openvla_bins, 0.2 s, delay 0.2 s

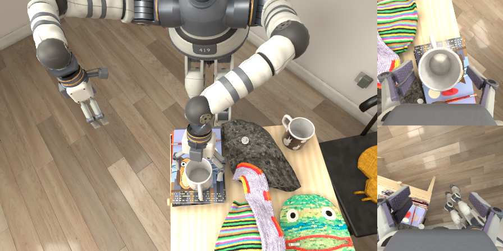R -282 -55 750, 10 47 88, -38 -80 47, 120. L 31 135 717, 2 74 68, -97 -14 19, 112. Camera 829, -10 -47 -88

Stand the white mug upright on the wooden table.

128 128 128 128 128 128 255 128 130 130 128 128 128 238
